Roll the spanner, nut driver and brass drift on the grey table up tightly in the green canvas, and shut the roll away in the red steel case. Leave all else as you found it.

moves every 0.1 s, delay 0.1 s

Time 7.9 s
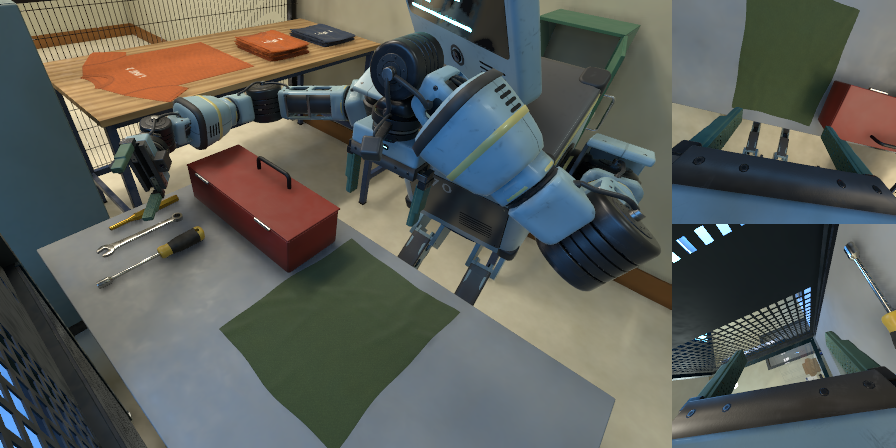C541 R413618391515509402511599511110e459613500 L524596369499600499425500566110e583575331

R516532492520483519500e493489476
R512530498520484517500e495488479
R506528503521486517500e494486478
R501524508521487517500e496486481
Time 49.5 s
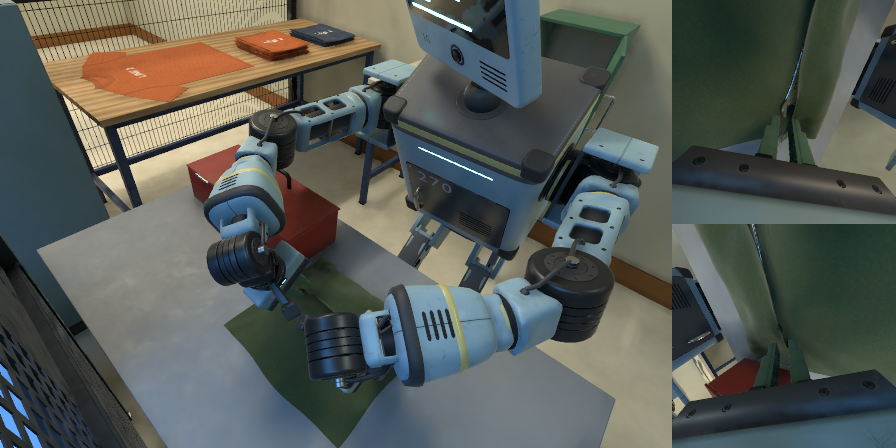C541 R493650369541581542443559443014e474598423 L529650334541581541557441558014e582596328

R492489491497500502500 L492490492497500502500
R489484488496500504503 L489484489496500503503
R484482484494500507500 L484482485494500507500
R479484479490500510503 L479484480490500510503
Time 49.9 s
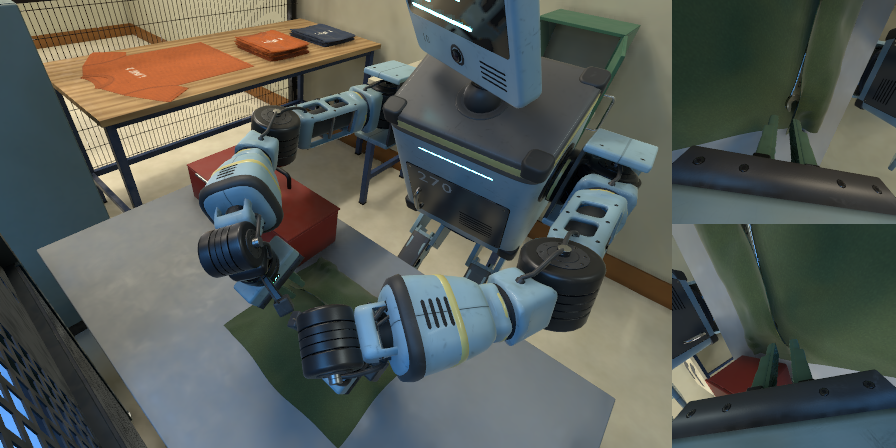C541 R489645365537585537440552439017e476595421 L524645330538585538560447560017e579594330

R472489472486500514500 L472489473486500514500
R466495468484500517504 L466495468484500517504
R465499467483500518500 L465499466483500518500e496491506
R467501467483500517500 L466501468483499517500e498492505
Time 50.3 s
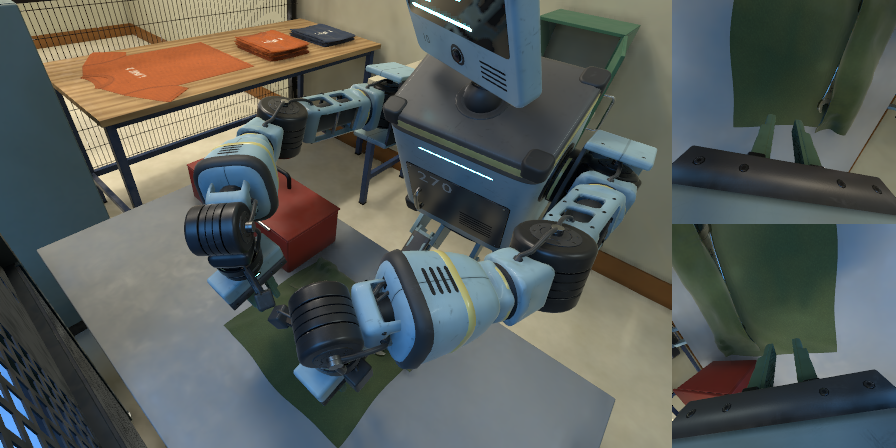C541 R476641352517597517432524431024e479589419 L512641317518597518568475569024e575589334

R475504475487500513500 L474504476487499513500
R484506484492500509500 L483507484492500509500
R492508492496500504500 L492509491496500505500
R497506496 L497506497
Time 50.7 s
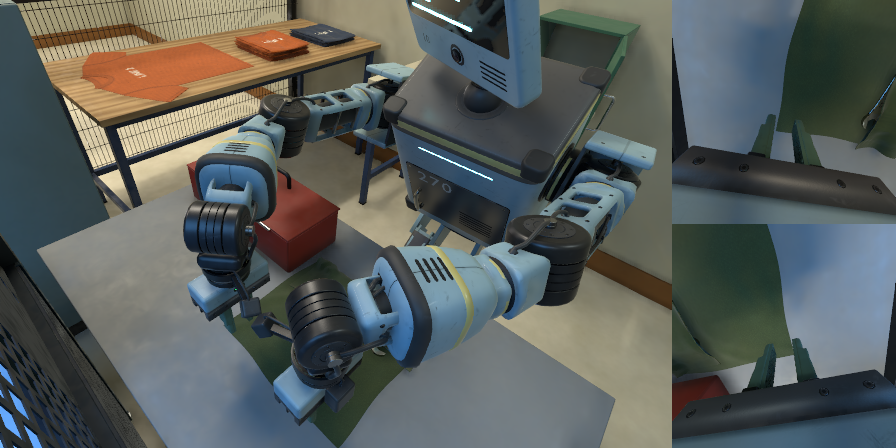C541 R467643343500600501430501429024e480588418 L503643308501600501570499571024e574588335

L499504500
R500501500
L500500500
hold
R500501500
R501505501 L501504501
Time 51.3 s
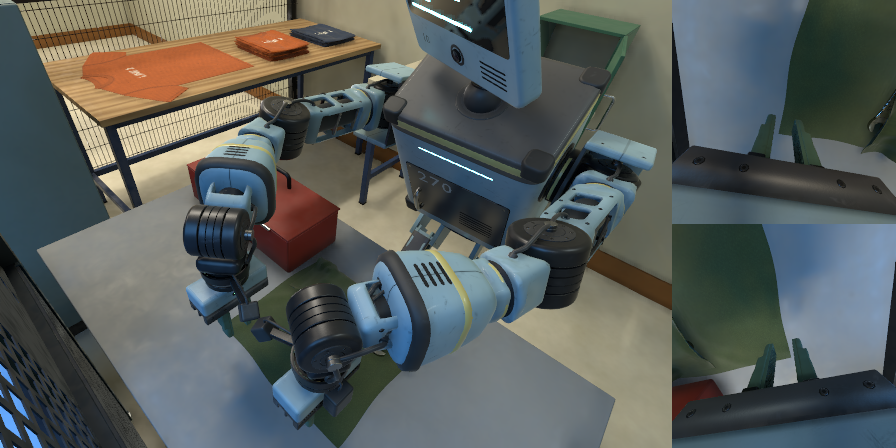C541 R466644342500600500430500429024e480589418 L502644307500600500570500571024e574589335

R501510501 L502510502
R501517502 L503517502
R502522502 L503522502
R502521501 L502522502
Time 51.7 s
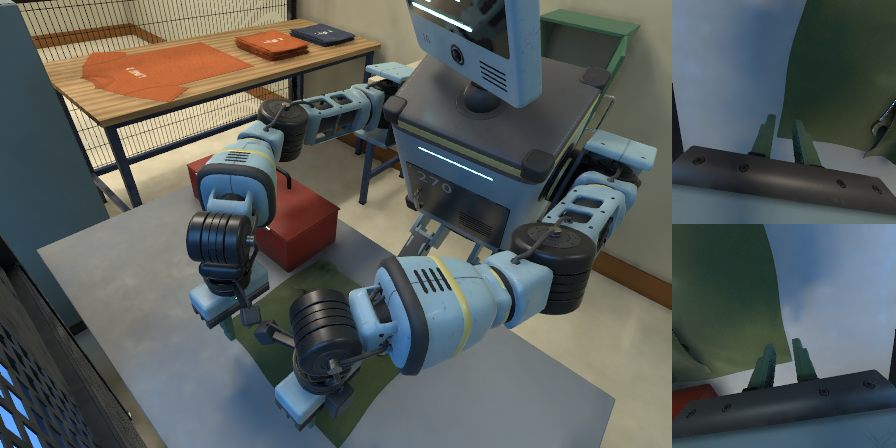C541 R467648343500600500430500429024e479591418 L503648308500600500570500571024e576590333

R501518501 L501518502
R500513501 L501513500
R500508500 L500508500
L500505500
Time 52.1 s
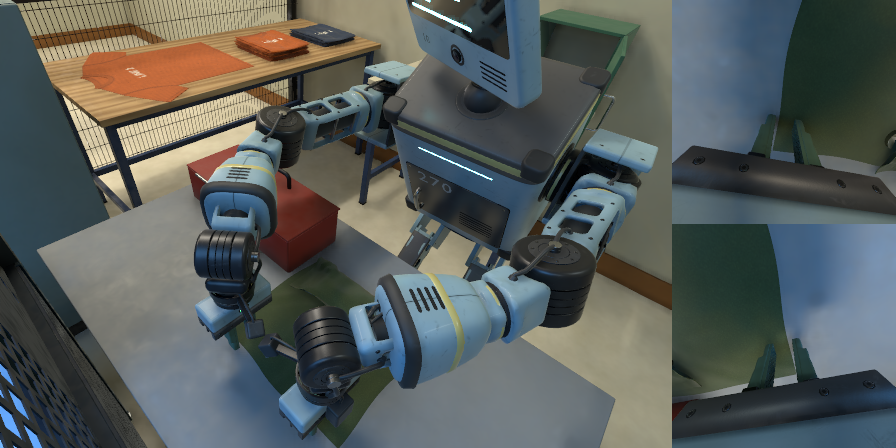C541 R467655343500600500430500429024e478595419 L503656309500600500570500571024e577594332

R500506500500500500503
R500506500500500500503
hold
hold
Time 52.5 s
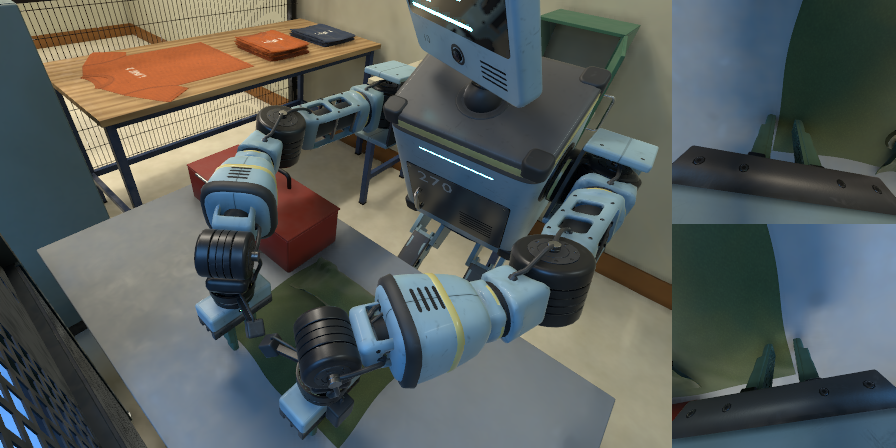C541 R467655343500600500430500429027e478595419 L503656309500600500570500571024e577594332

hold
hold
R500505500 L500504500
R500503500500500500473 L500503500500500500476
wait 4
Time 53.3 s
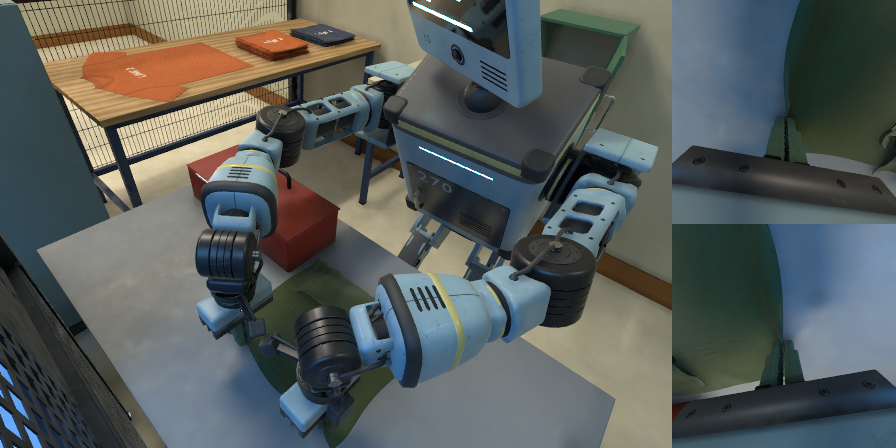C541 R468655343500600500430500429002e478595419 L504656309500600500570500571002e577594332

hold
hold
hold
R500496501499500502500e497491505 L501496500499500501500e505490496
R501487502497500503500 L503487502497500503500e513484489
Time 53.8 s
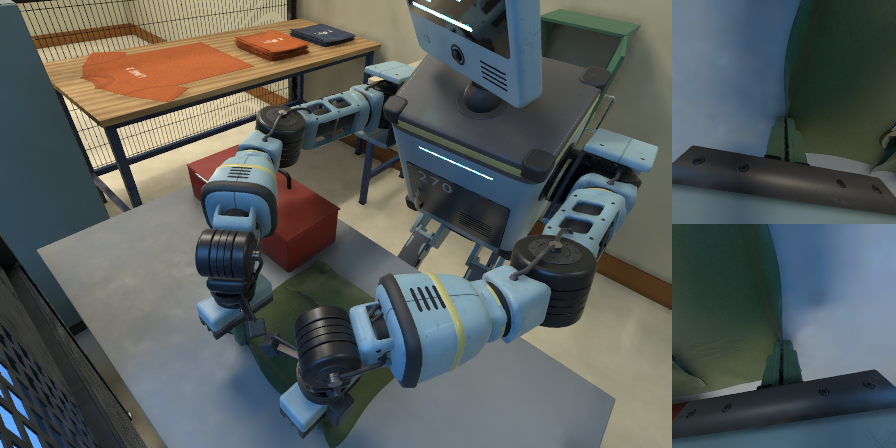C541 R468655343500600500430500429002e478595419 L504656309500600500570500571002e577594332

R505472505495500505500 L506472505495500505500e522475484
R509461509494500507500 L509462509493500507500
R512456513492500508500 L513456512492500508500
R516457516491500509500 L516458515492500508500
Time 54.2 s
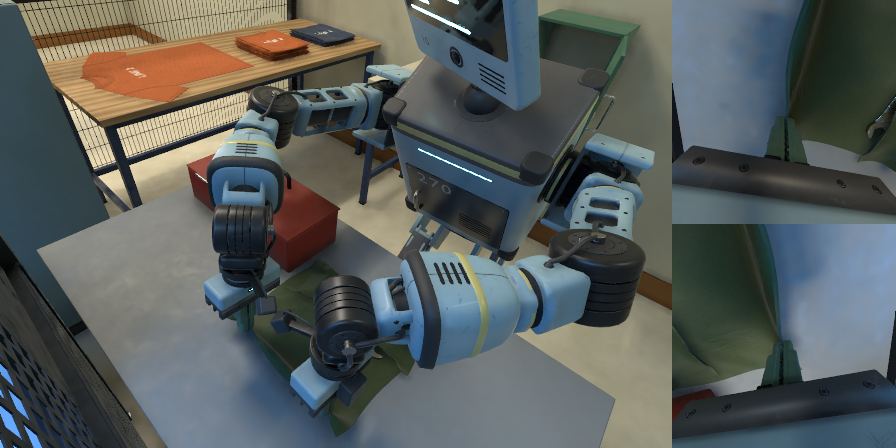C541 R470645345492599493430489429002e473586426 L506645311493599492570511571002e586584326

R519460519492500509500 L520461519492500508500e535467491
R523464522493500508500 L523464522492500508500e535468494
R527468526493500507500 L527469525493500507500e534473496
R528474529495500506500 L529475528495500505500e531478498
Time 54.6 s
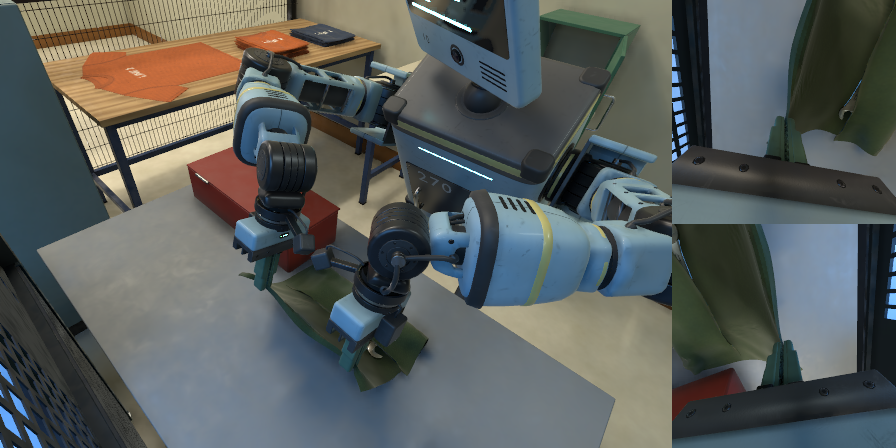C541 R478627354479596479433471432002e469572439 L514627319480596479567529568002e602569322

R530479531497500504500 L531479531496500504500
R533484533498500502500 L534484532497500502500
R535491535500500500500 L536492534500500499500e520498496
R536497535503500499500e503487511 L537497534502500497500e516502495
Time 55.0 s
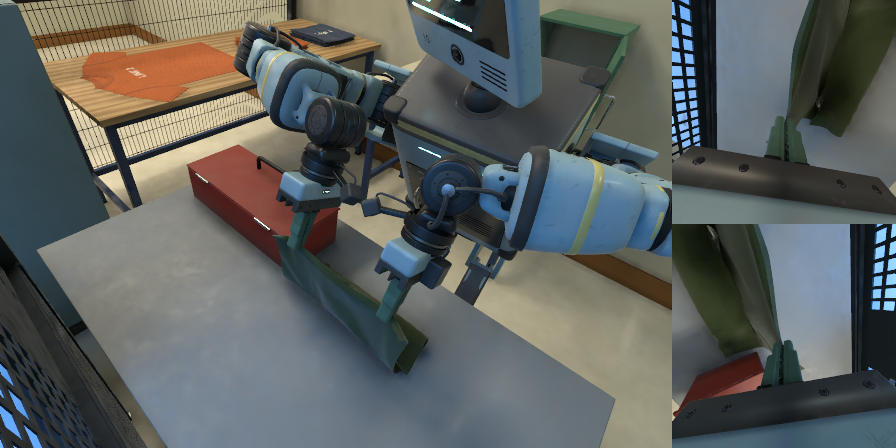C541 R491617367473592472435462434002e468564449 L527617332473592473565538566002e615561322

R536504536505500496500e503490507 L537504534504500495500e513500498
R536510536506500494500 L537510534505500494500e508505496
R534518535507500494500 L535518533506500492500e502514493
R533525533508500493500 L533525531507500491500
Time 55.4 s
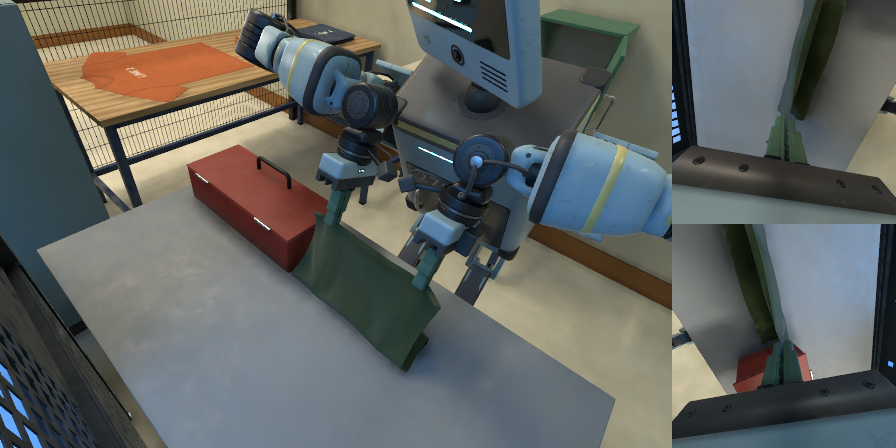C541 R507618383478595477433468433002e468560453 L542618348477595478566532568002e622562320

R530532530509500492500 L531531528507500491500
R527536527509500492500 L528535526507500491500
R523539523508500493500 L524538522507500492500
R518540519507500493500e497518486 L520539517507500492500e492519496
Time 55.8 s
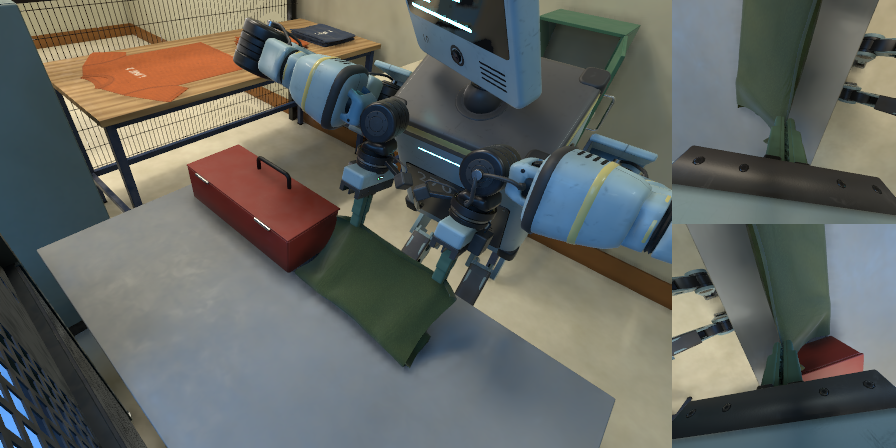C541 R520631396488598487431482430002e467564450 L555631361488599488569517570002e621569317

R514537515506500495500 L515536513505500494500e491517496
R510531511504500497500 L511531509503500496500e492515497
R506523507503500498500 L508523506
R503515504 L504514503501501498500
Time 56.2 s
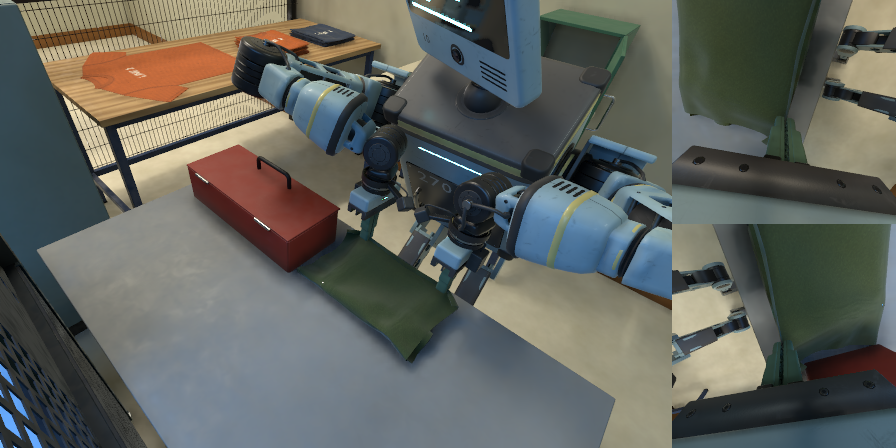C541 R527646403495600494430492429002e466571445 L562646368495600495570507571002e618576315

R501508502 L502507501
hold
hold
hold
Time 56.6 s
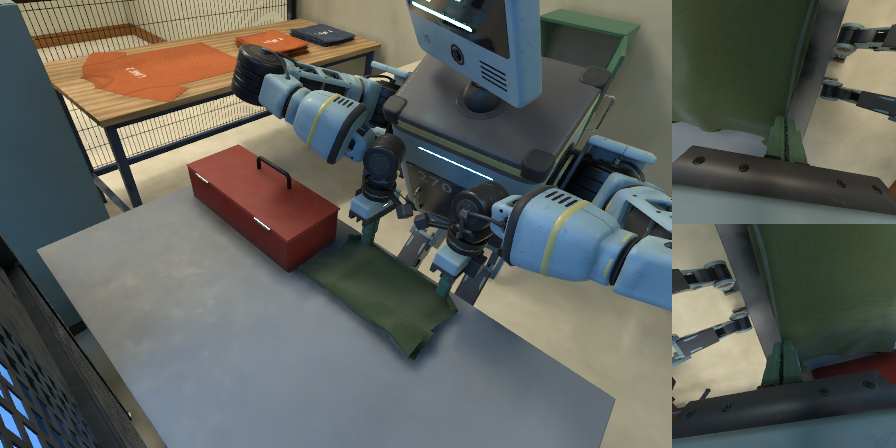C541 R528650404496600495430494429002e466574443 L563650369495600497570506571002e617578315

hold
R500501501501500500514 L501502499500500499514
hold
hold
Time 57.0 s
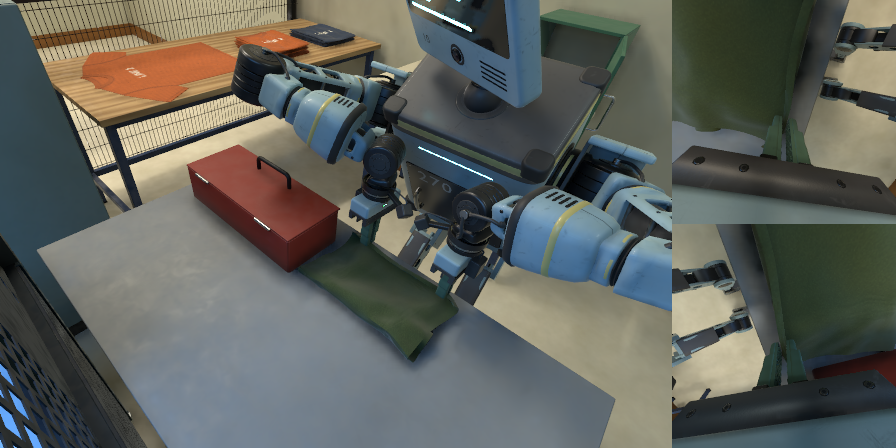C541 R528650404496600495430494429015e466574443 L563650369496600497570505571015e617578315

L499500500
R500498499 L499497500
R499492499 L500491499
R496484499500499500500 L501484496500499500511
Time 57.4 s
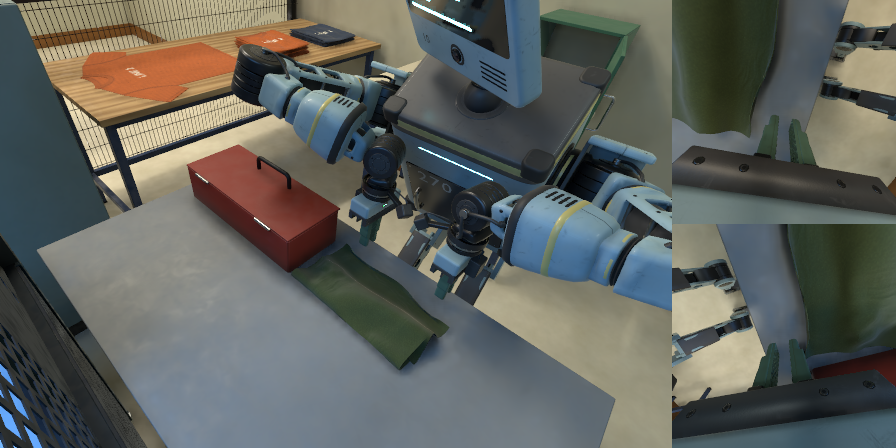C541 R528649404496600496430494429016e466574443 L563649369496600497570505571016e617578315

R491474498500498500500 L502476489501497501500
R483469497501496500506 L504472481503494503526
R473468496501494500500 L508474470505492505500
R467470495501493499510 L509477463506490505531
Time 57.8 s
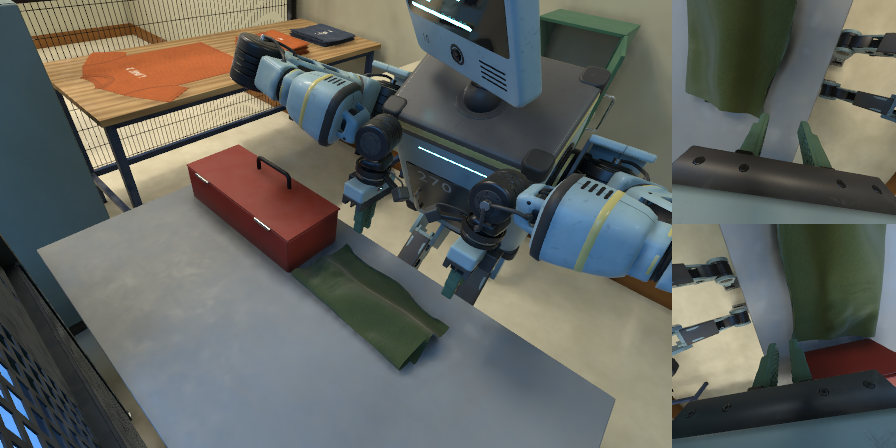C541 R522637403496600496433495426022e464570450 L565638362493600499565505575048e626575314

R464470494501493499500e495496529 L510478460507489505500e554508501
R461470494501492500504 L509478459507489506530e550508505
R461470494501492500500 L509479461506490506500
R462471494501492500505 L508483467505492505514
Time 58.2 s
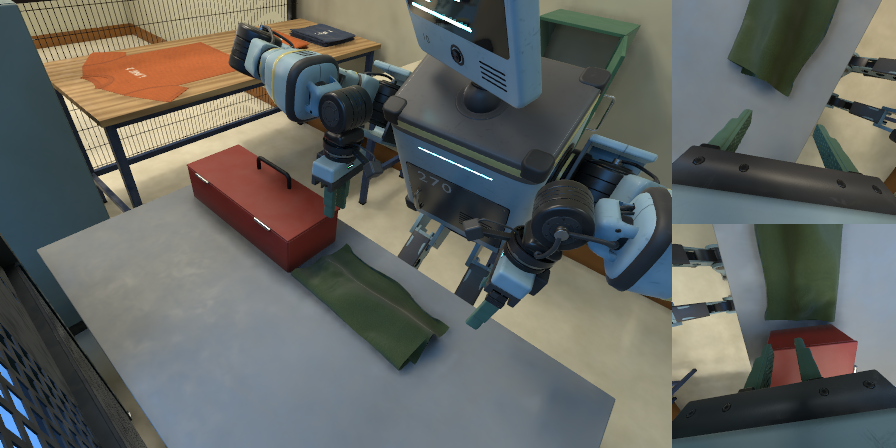C541 R505624400498600498442497419030e461569463 L570628344483598508552502586092e650579315

R461471494501492500500 L505488476504493503500
R463472494501492499503 L503493485502496501500
R466474494501493499500 L501497494
R470477495501494500500
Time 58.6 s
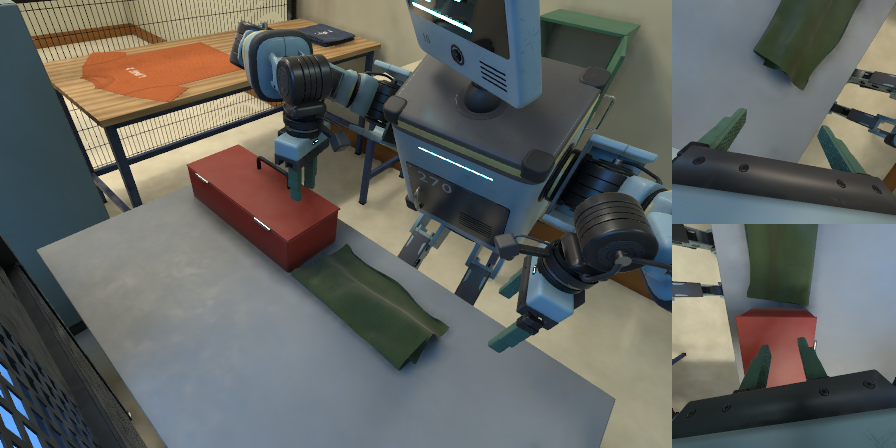C541 R489611398500600499452499412038e461569468 L572623335479597511545499589100e660582317

R479484497501495501500e502495500
R487490498500497501500e502495500
R495496499
R499500500500500500503
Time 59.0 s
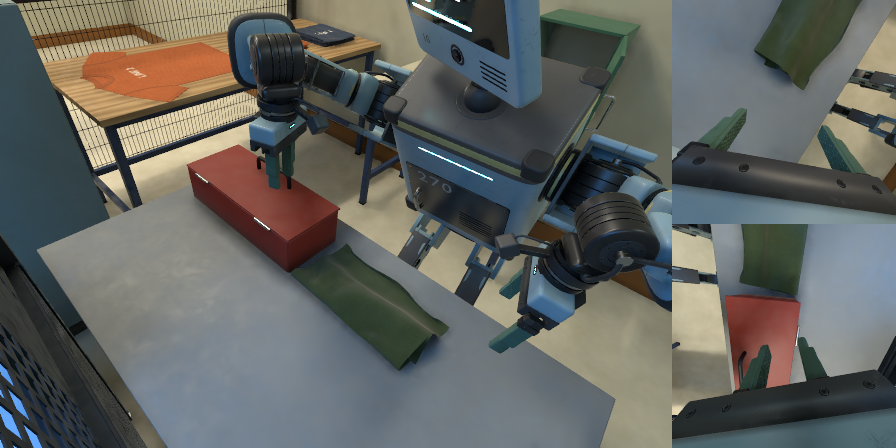C541 R481605396500600500457500410038e461567469 L572623335479597511545500589100e660582317

hold
R500500500
hold
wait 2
B500500493
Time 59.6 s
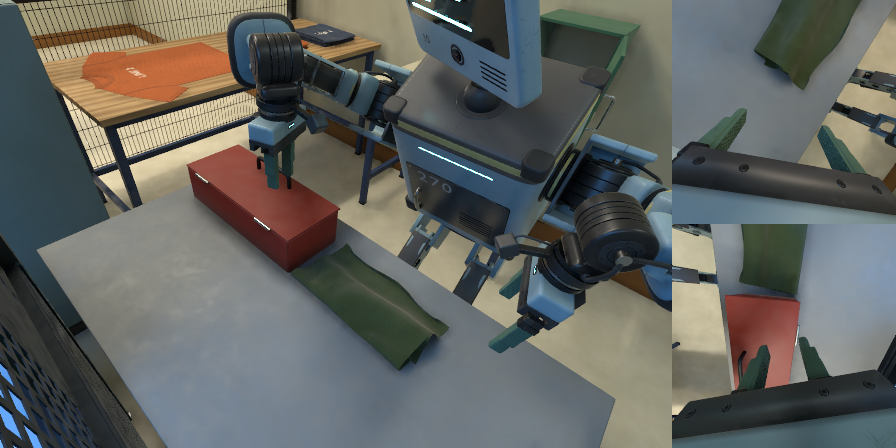C541 R480605396500600500457500410041e461567469 L572623335479597511545500589100e660582317

B500501478
B500501460
B500501447
B500501440
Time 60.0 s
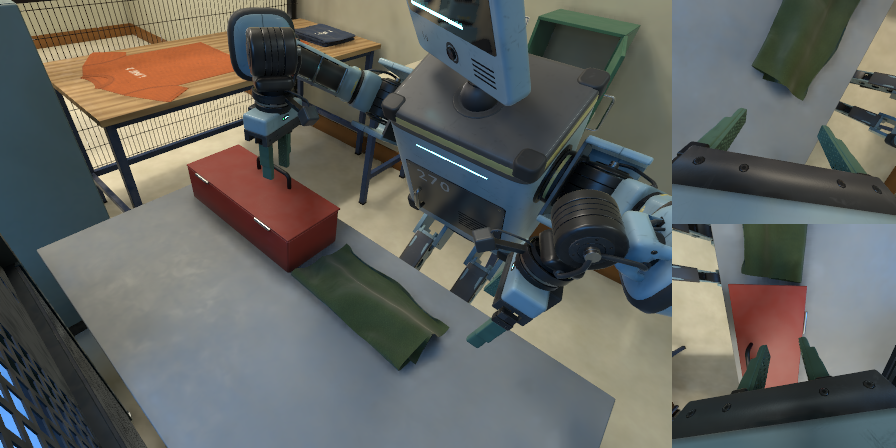C541 R477605406500600500450500414041e463567477 L563624337480597513552500585100e651582313

B500502437
B500502442
B501501451
B501501466
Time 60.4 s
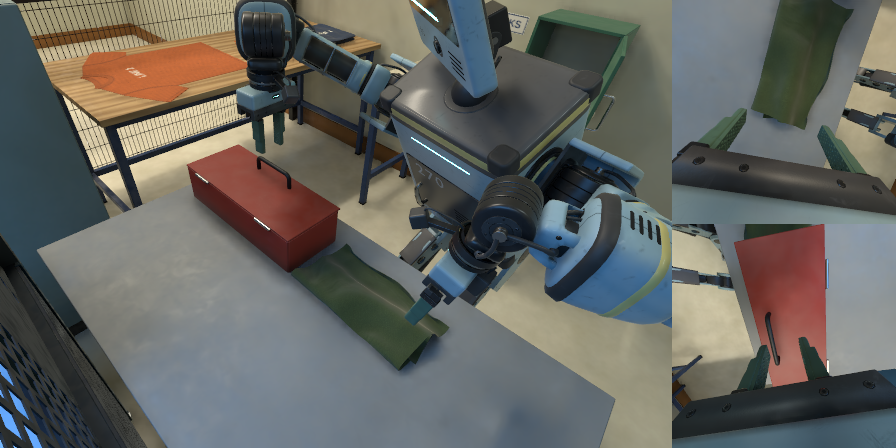C541 R471605428500600500435500424041e471567501 L543623345483597516567500574100e626582305

B500500483
hold
hold
hold
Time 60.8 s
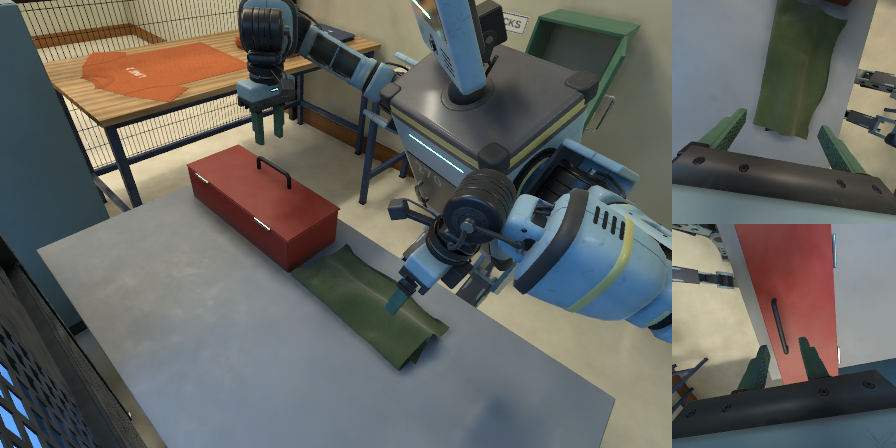C541 R470605434500600500431500427041e474567509 L538623348483597517570500571100e616582303

hold
hold
hold
R501505500500500500497
R502511500
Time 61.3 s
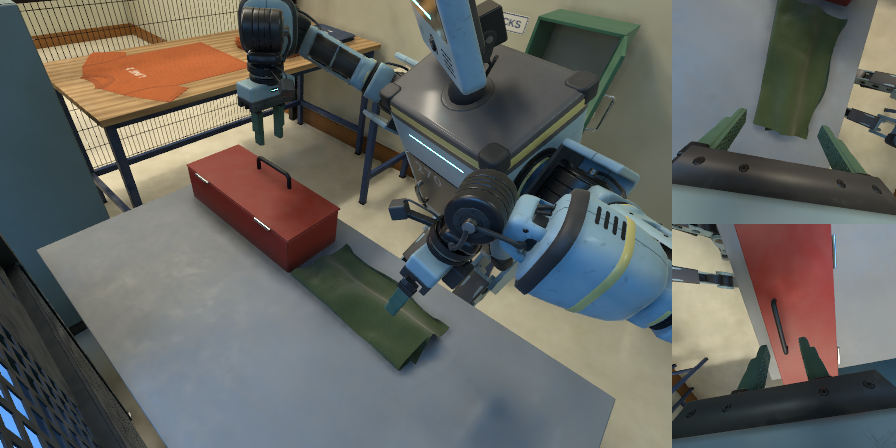C541 R470605434500600500431500427041e474567509 L538623347483597517570500571100e616582303

R503518501
R503525501500501500496
R504528501
R504528500
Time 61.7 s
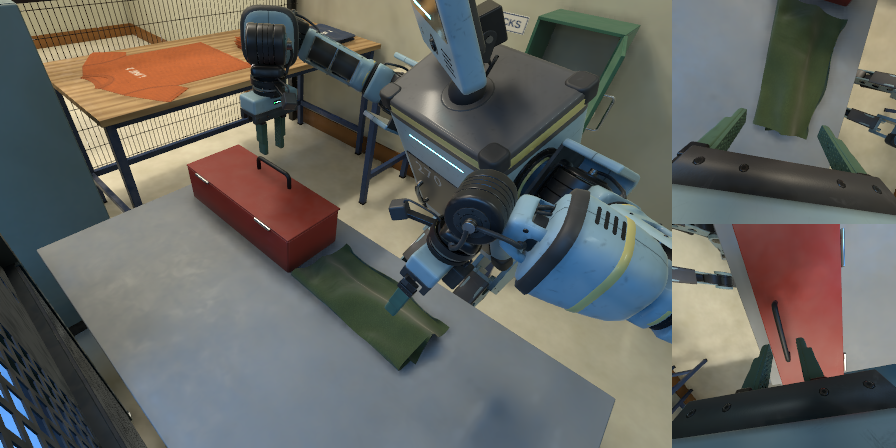C541 R472612434500600500431500428034e473571510 L538623347483597517570500571100e616582303

R502524500
R501520500e499505503
R500514500
R500509500
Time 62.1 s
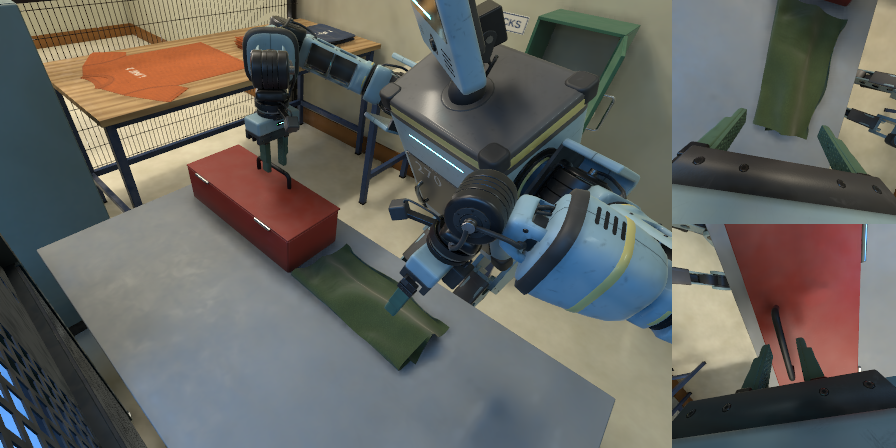C541 R473623435500600500431500428034e472575511 L538624347483597517570500571100e616582303

hold
R500501500
R500500500500500500495
hold
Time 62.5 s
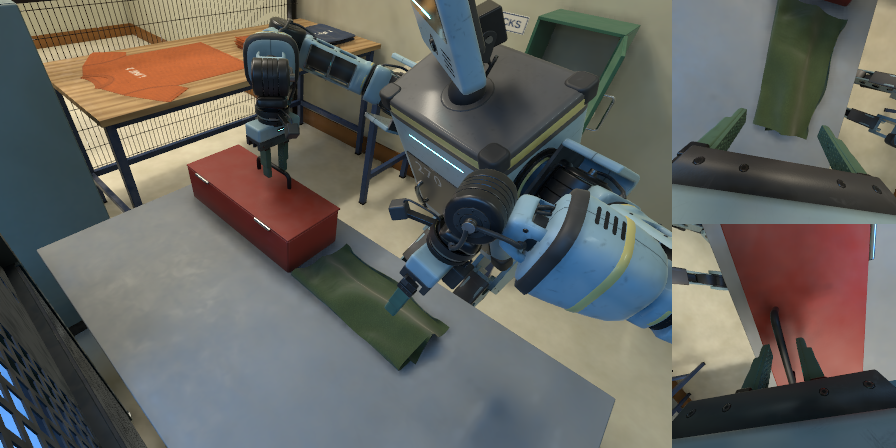C541 R473626435500600500431500428034e472576511 L538623347483597517570500571100e616582303

hold
R500500500500500500495
hold
R500499500500500500495
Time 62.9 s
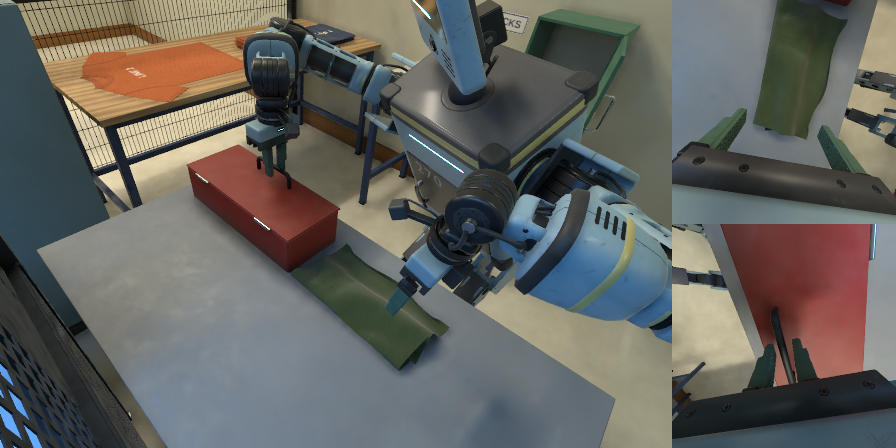C541 R473626435500600500431500428024e472576511 L538623347483597517570500571100e616582303

hold
R500500500500500500495
hold
R500500500500500500496
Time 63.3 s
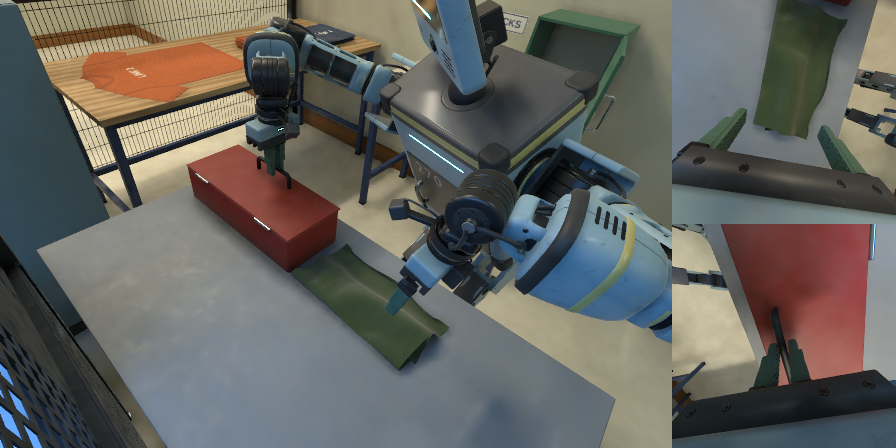C541 R473626435500600500431500428014e472576511 L538623347483597517570500571100e616582303

R500500500
R500500500500500500497
hold
hold
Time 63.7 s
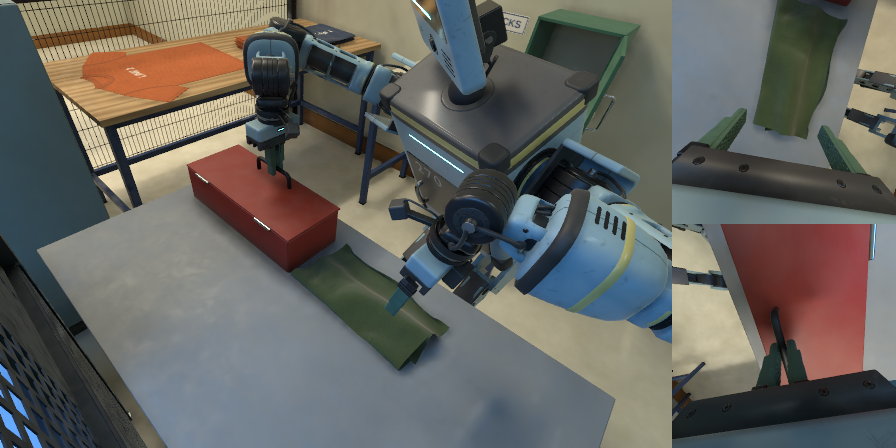C541 R473626435500600500431500428010e472576511 L538623347483597517570500571100e616582303

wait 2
R499495498
R496488496
R492479492
R488472488
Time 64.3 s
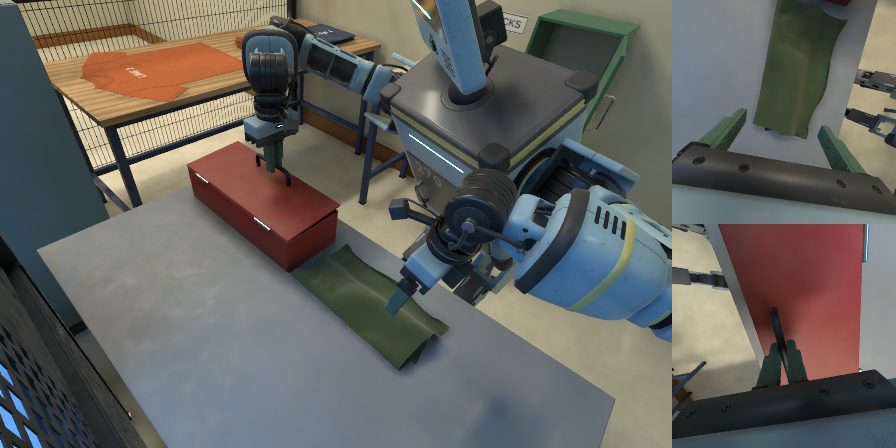C541 R472622434500600500431500428010e472575510 L538623348483597517570500571100e616582303

R483470483
R479472479
R475476475
R473481473e501490470
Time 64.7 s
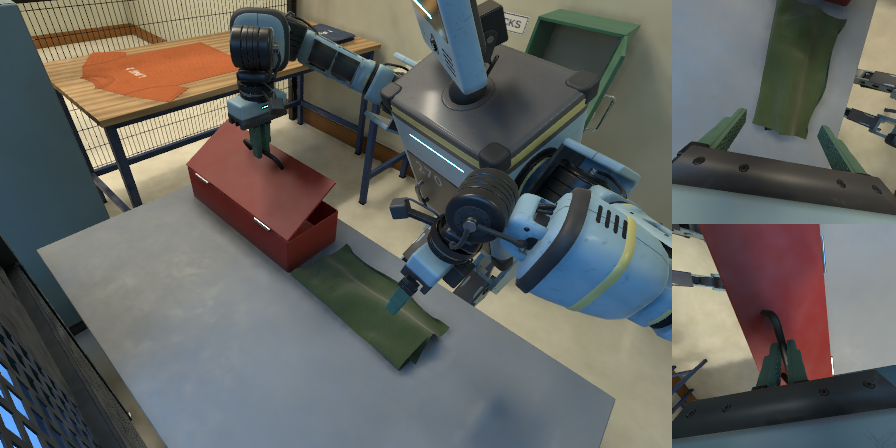C541 R465609427500600501431501428010e472570503 L539623348483597517570500571100e616582303

R472487472e502491468
R470492471
R470498471
R472502472
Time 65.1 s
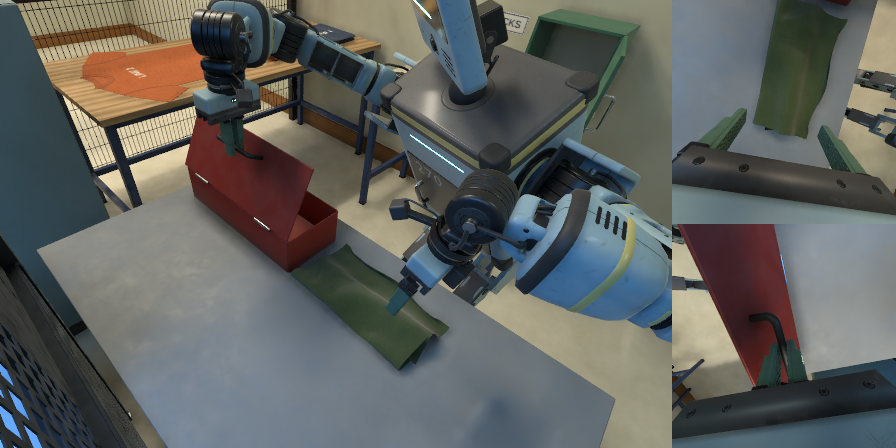C541 R454603415500600501430501428010e473566488 L539624347483597517570500571100e616582303

R476505476
R480506481
R486505487
R491504493
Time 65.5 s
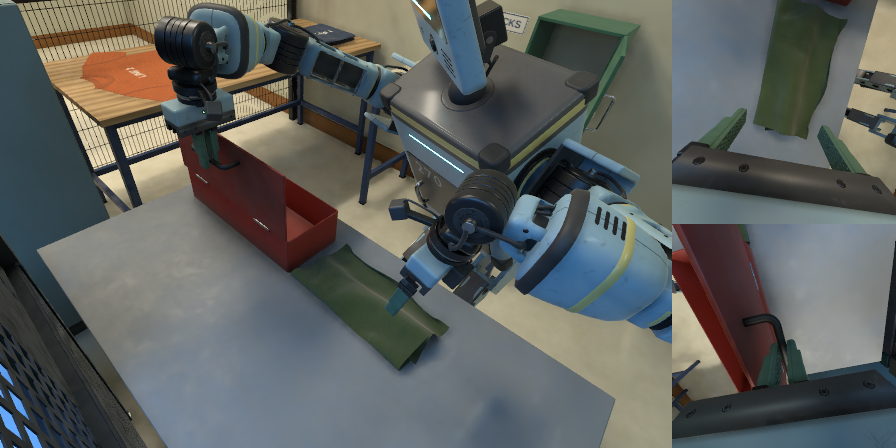C541 R445604405500600501430501428010e475568474 L538624347483597517570500571100e616582303

R496502497
hold
hold
R499500501500500500514
hold
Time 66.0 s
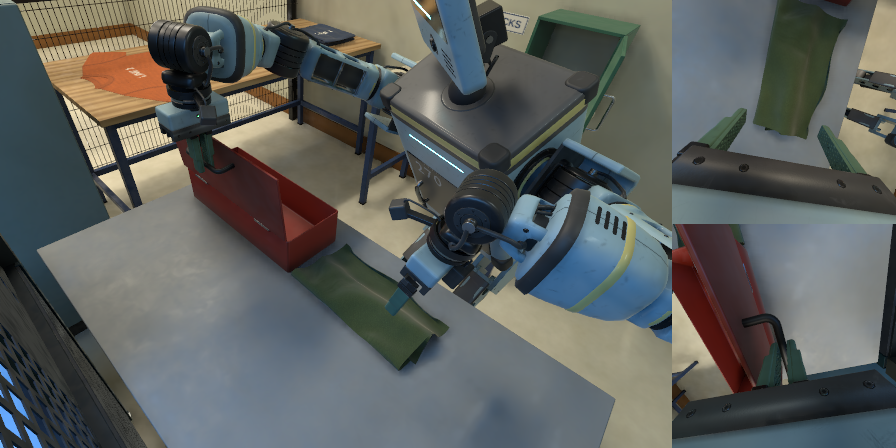C541 R443605404500600500430500428010e476569471 L538623347483597517570500571100e616582303

hold
hold
R501499499
R501492499
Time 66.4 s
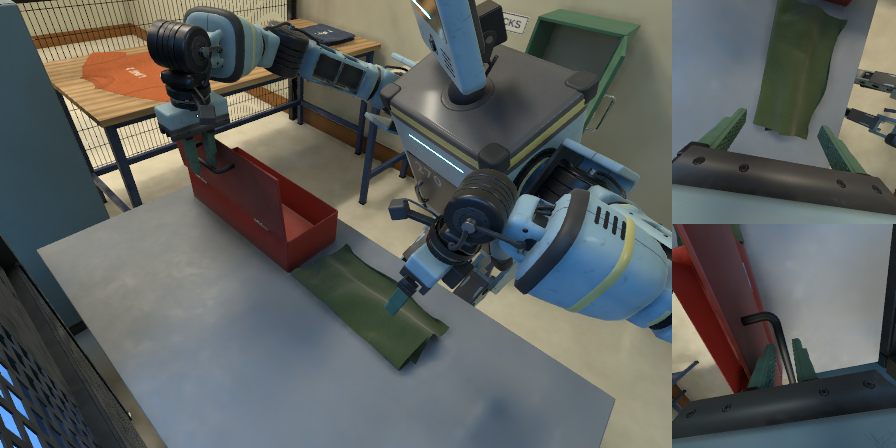C541 R443605404500600500430500428024e475569471 L538623347483597517570500571100e616582303

R500483500
R502472500
R506464500
R516466500
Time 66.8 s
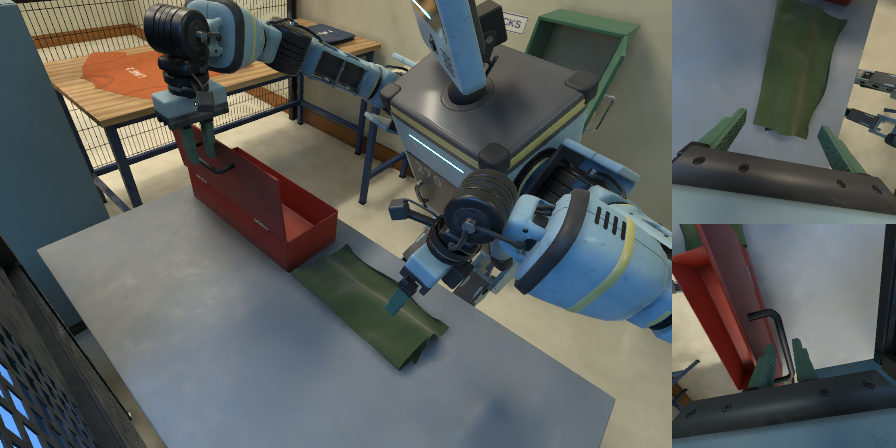C541 R443598404500600500430500428024e477566469 L538624347483597517570500571100e616582303

R527472501
R537482503
R545491503e501488520
R547502499e500493517
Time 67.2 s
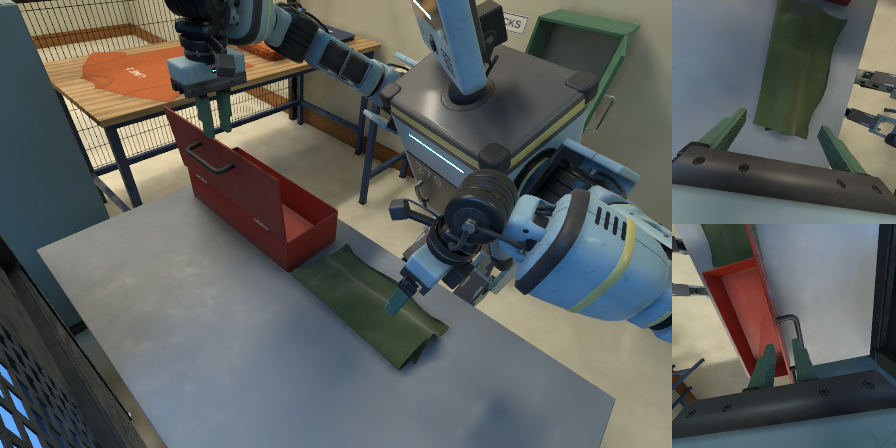C541 R455585405500600500430500428024e480559471 L538623347483597517570500571100e616582303

R546511495e499497510
R542521490
R540528487
R539532486
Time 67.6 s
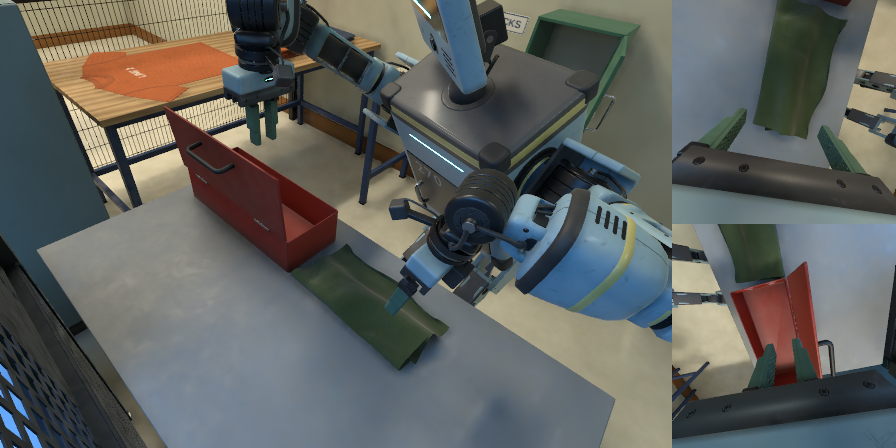C541 R475590403499600500430499428024e480557476 L538623347483597517570500571100e616582303

R538532485
R537532485
R537532485
R537531486e504504482
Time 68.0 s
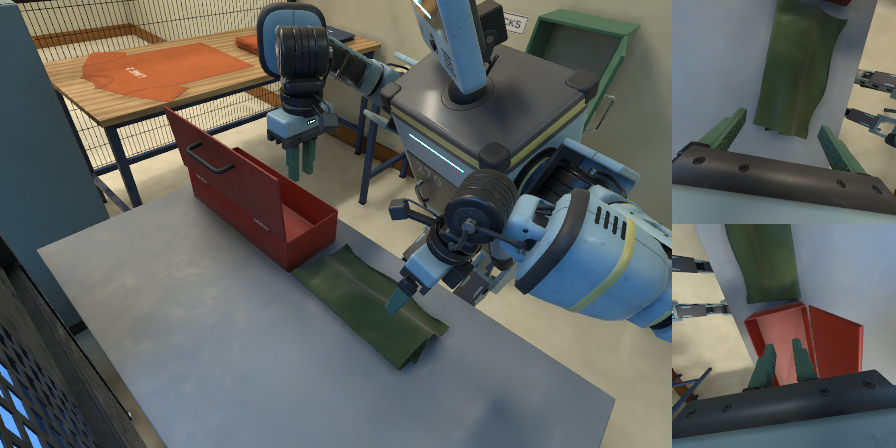C541 R492604397499600500430500428024e479561471 L538623347483597517570500571100e616582303

R538532486
R538532486500501499500
R538532485
R538532485
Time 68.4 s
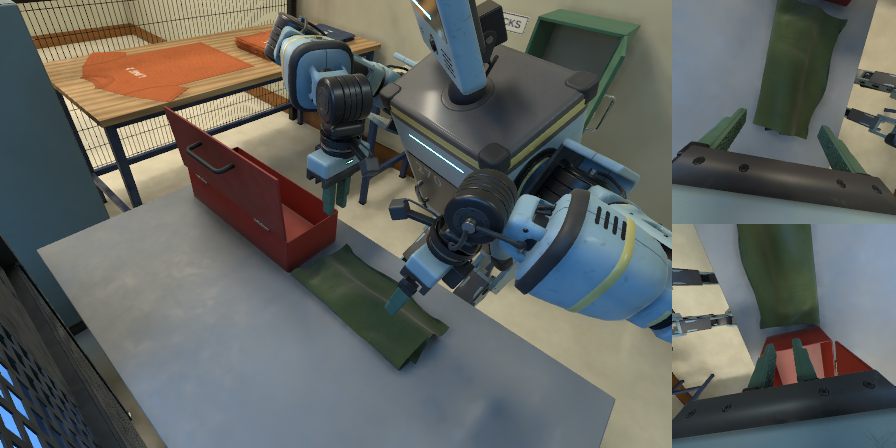C541 R509618390500600500430500429024e481564462 L538623347483597517570500571100e616582303

R538532485499500500503
R537532486
R534531487500500500500
R527528489e513509476
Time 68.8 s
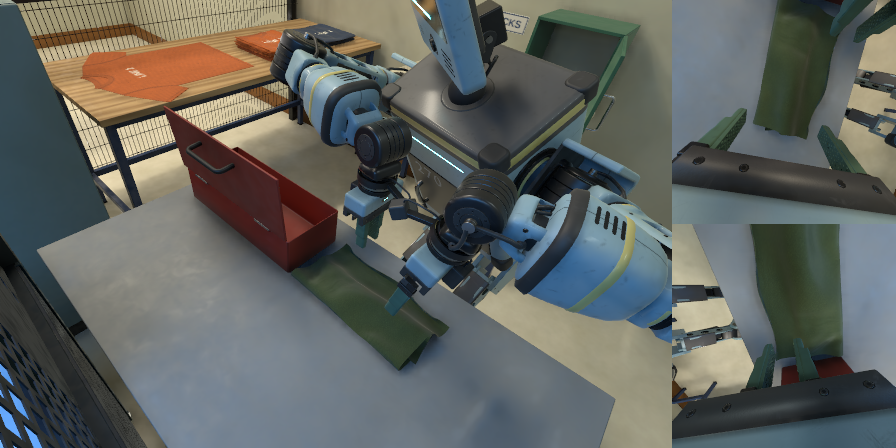C541 R525632384500600500430500429027e486568449 L538623347483597517570500571100e616582303

R519523492e509507484
R510515497e504507491
R503509499e500504498
hold
